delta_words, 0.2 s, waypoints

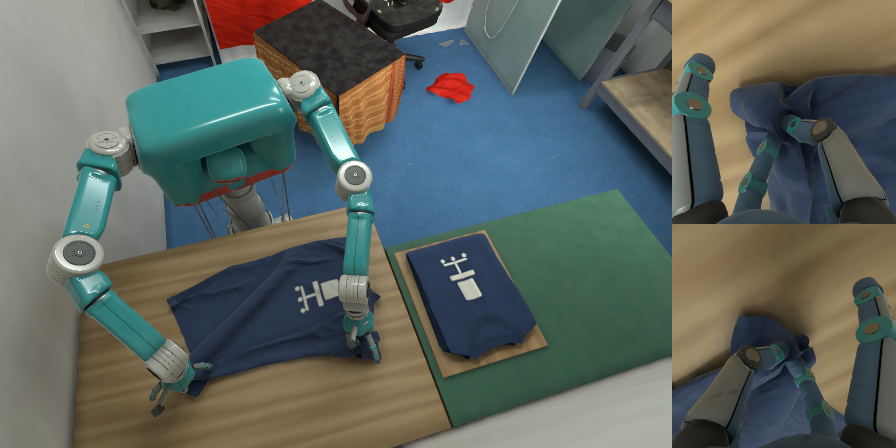R -408 1082 144, -17 98 -7, -53 -3 85, 0, tips 0 -3 123, 75 0 122, 0 10 123, -76 0 122. L 73 1088 252, 12 92 -38, -85 -10 -52, 0, tips 0 7 123, 75 0 122, 0 -7 125, -76 0 122. Base. Camera 1132, 0 86 50, 100 0 0

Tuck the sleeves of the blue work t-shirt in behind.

R right 0t500530472i500500500m500458456r500500500 L down 1 near 2 tipaway 0t500468471i501500500m500543450r500500500 B500500500
